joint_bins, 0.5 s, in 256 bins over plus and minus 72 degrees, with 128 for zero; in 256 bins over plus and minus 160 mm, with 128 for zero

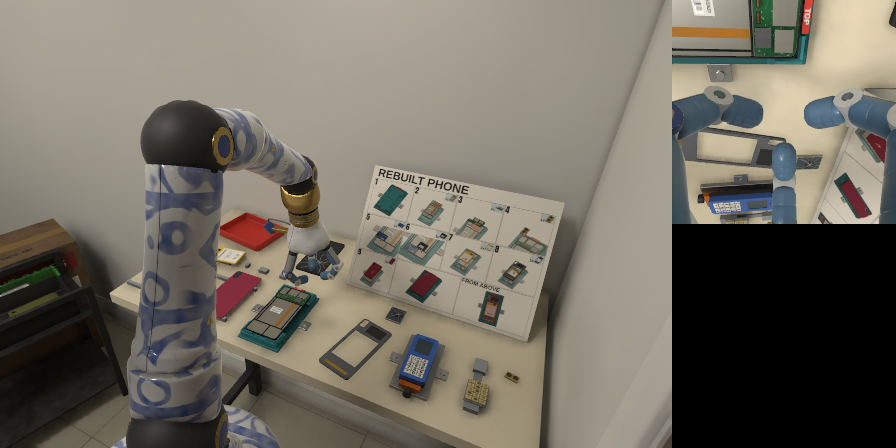R joints -13 19 -14 106 -1 50 37, 511 -12 913, 9 -9 -99, 80 -58 13, 32, tips 0 -24 132, 20 12 132, -20 12 132. Torso joints 448. Base. Camera -183 -260 1479, 83 24 -51, 29 -96 2

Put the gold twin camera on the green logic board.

131 101 114 159 96 87 142 43 128 128 128 128 127 128 129 128 128 128 128 128 128
